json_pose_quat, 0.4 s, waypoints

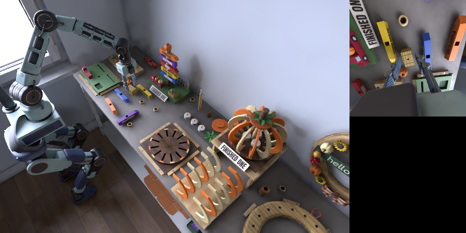R 533 -113 66, 0 1 -100, -99 -12 -1, 49. Base. Camera 90 -1091 1053, 39 49 -78, 77 -64 -1
{"arm": {"position": [0.533, -0.113, 0.066], "rotation": [0.006, -0.749, 0.662, 0.002], "gripper": 0.049}, "base": [0.000, 0.000, 0.000]}

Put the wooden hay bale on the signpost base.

{"arm": {"position": [0.533, -0.109, 0.038], "rotation": [0.007, -0.745, 0.667, -0.001]}}
